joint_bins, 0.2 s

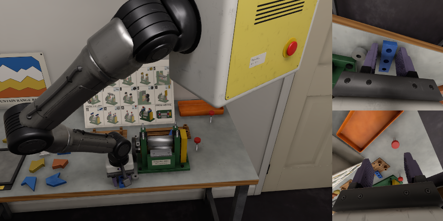R joints 60 59 -102 114 57 -63 -55, 369 -300 188, -1 0 -100, -88 -48 1, 62. L joints 37 44 -105 99 32 -53 57, 258 235 14, 0 0 -100, 42 91 0, 38. Torso joints 703. Base. Camera -422 521 830, 66 -48 -57, -59 -81 -1

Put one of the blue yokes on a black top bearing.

128 128 128 128 128 128 128 168 128 128 128 128 128 128 128 0 128 128 128 128
